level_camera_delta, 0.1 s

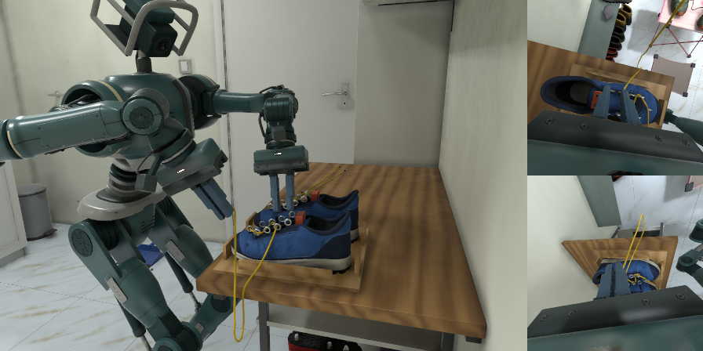R -76 242 656, 50 85 17, -84 43 34, 4. L 33 289 801, 1 89 -46, -95 14 26, 18. Base. Camera 435, -1 27 96, 100 3 0

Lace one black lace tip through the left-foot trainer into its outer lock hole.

R544516531505490491496 L500500500
